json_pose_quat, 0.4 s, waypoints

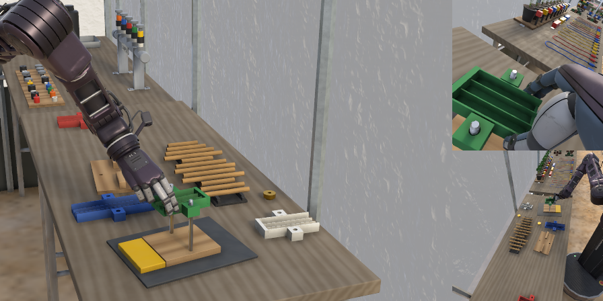R 51 -547 113, 25 -26 -93, -62 -78 5, 52, tips 13 9 105, 20 74 107, 5 73 106, -9 36 47, -19 35 43. Base. Camera -1044 -1065 676, 88 32 -35, 34 -94 2
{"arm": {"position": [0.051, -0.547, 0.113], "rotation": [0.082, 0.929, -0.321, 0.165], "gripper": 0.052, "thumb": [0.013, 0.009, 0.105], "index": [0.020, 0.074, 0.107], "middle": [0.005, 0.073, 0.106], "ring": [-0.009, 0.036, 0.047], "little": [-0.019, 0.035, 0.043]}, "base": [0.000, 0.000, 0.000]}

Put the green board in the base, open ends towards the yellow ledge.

{"arm": {"position": [0.052, -0.547, 0.091], "gripper": 0.038, "thumb": [0.013, 0.037, 0.099], "index": [0.019, 0.067, 0.108], "middle": [0.005, 0.051, 0.101], "ring": [-0.009, 0.036, 0.046], "little": [-0.018, 0.035, 0.043]}}
